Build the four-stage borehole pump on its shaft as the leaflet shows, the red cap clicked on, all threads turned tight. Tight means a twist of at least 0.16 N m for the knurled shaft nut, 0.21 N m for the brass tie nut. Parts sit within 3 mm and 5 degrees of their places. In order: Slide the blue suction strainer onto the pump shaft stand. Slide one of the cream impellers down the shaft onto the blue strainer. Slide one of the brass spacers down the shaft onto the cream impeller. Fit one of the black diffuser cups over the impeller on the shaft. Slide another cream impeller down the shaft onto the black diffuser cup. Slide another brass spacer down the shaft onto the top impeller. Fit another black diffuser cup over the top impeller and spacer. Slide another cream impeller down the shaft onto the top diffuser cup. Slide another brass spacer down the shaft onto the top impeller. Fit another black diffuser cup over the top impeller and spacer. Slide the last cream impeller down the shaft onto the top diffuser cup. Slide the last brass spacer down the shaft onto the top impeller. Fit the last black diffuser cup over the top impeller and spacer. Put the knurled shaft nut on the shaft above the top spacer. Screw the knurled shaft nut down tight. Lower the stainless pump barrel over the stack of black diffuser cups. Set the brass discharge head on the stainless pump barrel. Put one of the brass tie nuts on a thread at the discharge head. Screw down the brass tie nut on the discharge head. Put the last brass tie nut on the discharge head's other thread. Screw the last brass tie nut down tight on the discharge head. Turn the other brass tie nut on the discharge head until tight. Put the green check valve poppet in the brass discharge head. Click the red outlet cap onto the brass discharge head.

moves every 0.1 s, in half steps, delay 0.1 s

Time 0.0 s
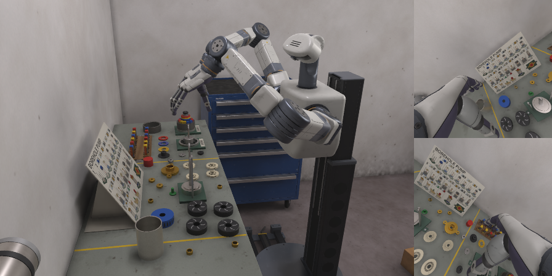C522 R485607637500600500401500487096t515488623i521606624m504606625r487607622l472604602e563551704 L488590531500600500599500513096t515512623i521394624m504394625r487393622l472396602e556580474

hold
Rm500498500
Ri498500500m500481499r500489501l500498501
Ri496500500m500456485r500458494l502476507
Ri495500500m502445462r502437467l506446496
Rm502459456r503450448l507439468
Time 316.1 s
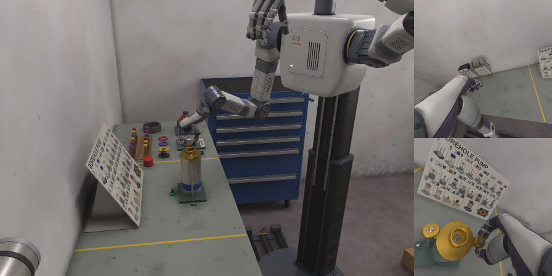C522 R482643581500600499401500517027t514526624i523569625m507567625r490541557l478541552e558624636 L539521466500600500579500561096t515512623i521394624m504394625r487393622l472396602e626511450

Rt501496500l500499503
Ri500501500r500499507
Rl501498503
Rl501498503
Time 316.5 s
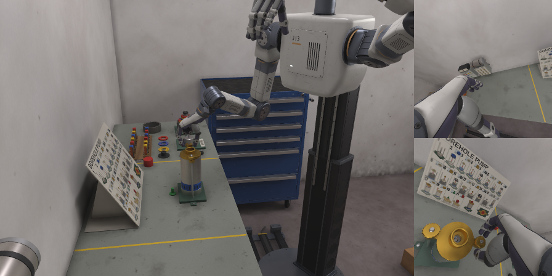C522 R482643581500600499401500517034t515522624i523571625m507571625r491540564l478540555e558624636 L539521466500600500579500561096t515512623i521394624m504394625r487393622l472396602e626511450

R499500502l501499503
Rr500500501
Rl500500502
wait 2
R500498500502476501500l500501501
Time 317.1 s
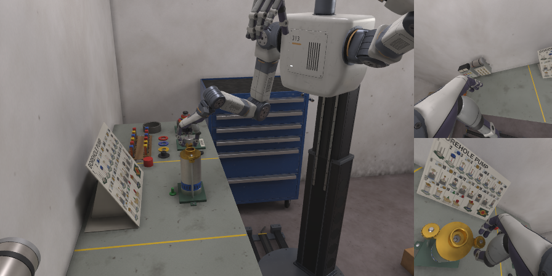C522 R481643581500600499401500517034t515522624i523571625m507571625r491540566l479538559e558624636 L539521466500600500579500561096t515512623i521394624m504394625r487393622l472396602e626511450

R500500500502448501500
R499500502500420500500
R501502503498400499500
R499500502498390499500
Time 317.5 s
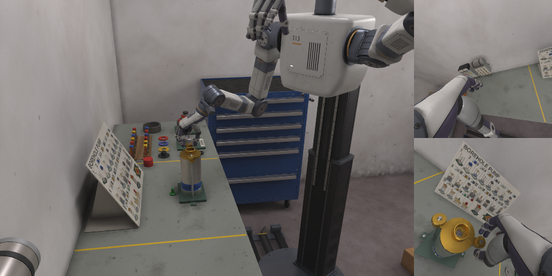C522 R482643581500600500403500477034t515522624i523571625m507571625r491540566l479539560e552618653 L539521466500600500579500561096t515512623i521394624m504394625r487393622l472396602e626511450

R499500502498388499500
R500498500498386499500
R500498500498388499500
R498498499498388499500e401408535
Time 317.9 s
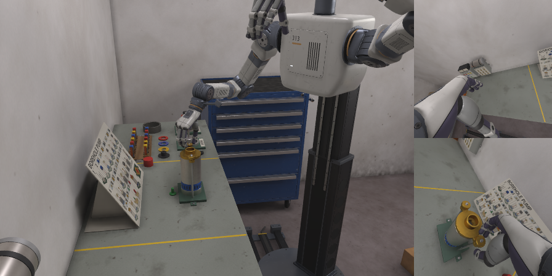C522 R482644581500600501448501415034t515522624i523571625m507571625r491540566l479539560e534598673 L539521466500600500579500561096t515512623i521394624m504394625r487393622l472396602e626511450

R497500501498388499500t500505500i500496500m500496500
R498500499498388499500e429474469
R498498499498392499500i500496500m500496500
R501498498496406498500t500504500i500501500m500501500
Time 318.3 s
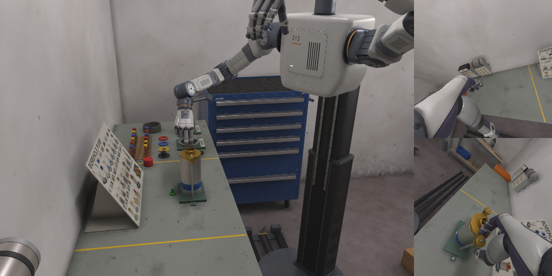C522 R481643581499600500522501402026t515526624i524568625m506566625r491540566l479539560e518590669 L539521466500600500579500561096t515512623i521394624m504394625r487393622l472396602e626511450

R503500499499428497500t500504500m500503501
R503502499500460500500
R501500498502490501500t500501500i500499500m500500501
R500500500500522500500t500505498i500497499m500498499r499500499l500500499
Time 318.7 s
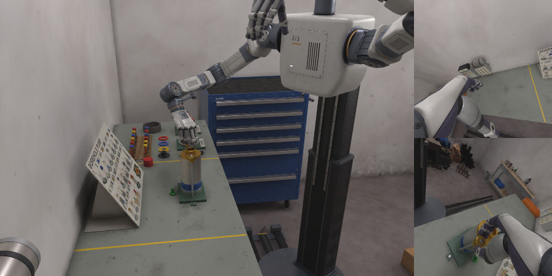C522 R481643581500600499560499420025t515528624i524569625m506567625r491540566l479539560e513591663 L539521466500600500579500561096t515512623i521394624m504394625r487393622l472396602e626511450

R500502500500548500500t501509497i500495499m500496498r500500497l500500497
R500502500500578500500t501511497i500495499m500496498r500500497l501500497
R500502500502600501500t502508498i500497500r500500497e552492558
R501500498500608500500t502509498r500500497l501501498e563508547
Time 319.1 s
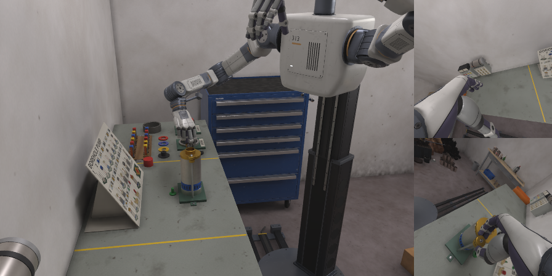C522 R481643581500600500525500403021t514530624i524566625m507566624r490540563l479539557e520590671 L539521466500600500579500561096t515512623i521394624m504394625r487393622l472396602e626511450

R502500496500608500500r500500497l500500498e586550518
R502500496500612500500t502509498i499496499m500496499r500500497l500500498e600580487
R501500498500614500500i499497499r500500497l500500498
R499500497499614502500l500501498e601600429
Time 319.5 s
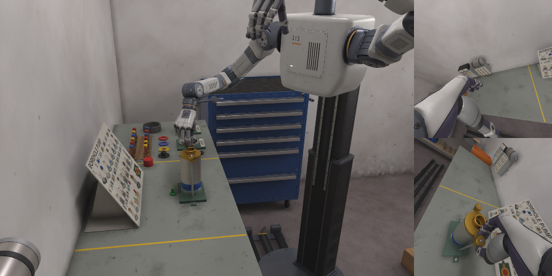C522 R482643581501600500452500413021t514530624i524565625m507565624r490540560l479540555e538602671 L539521466500600500579500561096t515512623i521394624m504394625r487393622l472396602e626511450

R498500499501616503500r500501498l500501498
R498500499502616501500l500501498
R496500498502614501500t502510498
R496500498502598501500i499496499r499501499
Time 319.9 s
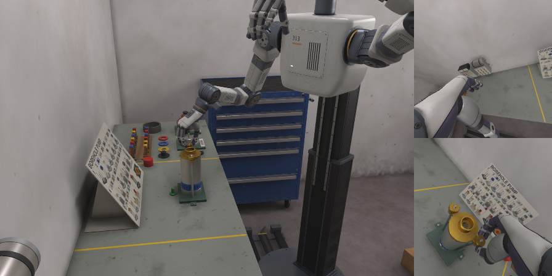C522 R482644581501600499404501473021t515530624i523566625m507565624r491541558l478541552e555620649 L539521466500600500579500561096t515512623i521394624m504394625r487393622l472396602e626511450

R498500499502576501500t502508498i500497500m499497500l500501499
R498500499502544501500t501503499i500499500m500499500r500501500l500501500
Rt500499500i500501500m500501500r501499501l500500501
Rt500497500i500503500m501503500l500499501
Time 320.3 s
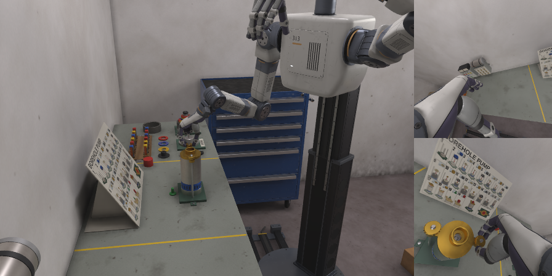C522 R482643581500600499401500516022t514528624i524566625m506565625r490541557l478542552e558624636 L539521466500600500579500561096t515512623i521394624m504394625r487393622l472396602e626511450

R497500501t500497500i500505500m500504500
Ri500503500
Ri500501500
Ri500499500
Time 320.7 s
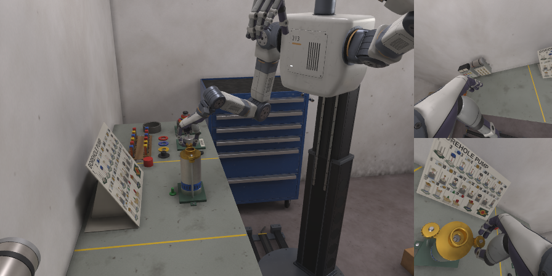C522 R482643581500600500401500517029t514525624i524570625m507569625r491540558l478541552e558624635 L539521466500600500579500561096t515512623i521394624m504394625r487393622l472396602e626511450

R500500500500490500500t501498500r500500501l501500501
R500500500500466500500
R499500502500436500500i500501500m500501500r500500502l501499502e478474586
R499500502500408500500t500499500i500502500m500502500l500498503
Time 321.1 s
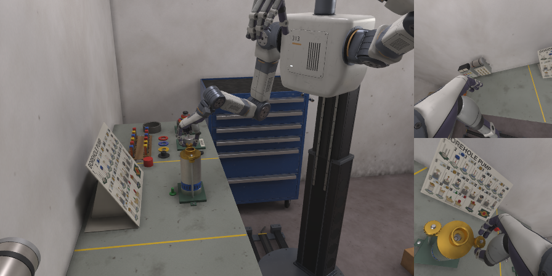C522 R482643581500600500400500502030t515524624i524569625m506569625r491540559l479541553e556622643 L539521466500600500579500561096t515512623i521394624m504394625r487393622l472396602e626511450

R499500502498392499500t500499500r499501504l500498503
R500500500498384499500r499500504l500498503
R500500500498382499500r499500504l500500502
R500500500498382499500l501500502
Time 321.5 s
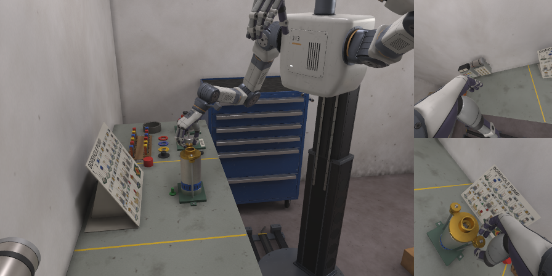C522 R482644581500600501425501434033t515523624i524571625m506571625r490540563l479538557e541606668 L539521466500600500579500561096t515512623i521394624m504394625r487393622l472396602e626511450

R499498502498384499500r500500502e396396553
R497498501498386499500r500500502l500500501
R498498499496388498500t500504500i500496500m500496500l500501501e422460479
R498500499498388499500
